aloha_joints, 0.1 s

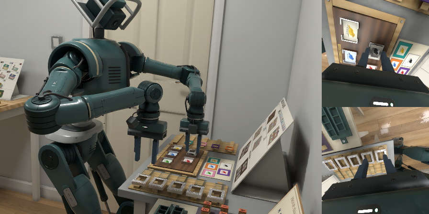R joints 44 68 -45 126 -103 101 -40, 354 -296 910, 0 -1 -100, -100 -1 0, 43. L joints 80 20 -97 94 -100 81 -15, 438 39 841, 0 0 -100, 100 0 0, 33. Torso joints 381. Base. Camera 648 -1158 1282, -28 93 -22, 95 30 6
[1.398, 0.354, -1.693, 1.639, -1.749, 1.406, -0.258, 0.30, 0.760, 1.179, -0.784, 2.194, -1.795, 1.754, -0.703, 0.39, 0.381, 0.000, 0.000, 0.000]

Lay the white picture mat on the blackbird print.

[1.388, 0.349, -1.698, 1.629, -1.758, 1.397, -0.260, 0.25, 0.760, 1.179, -0.785, 2.194, -1.795, 1.755, -0.703, 0.39, 0.381, 0.000, 0.000, 0.000]
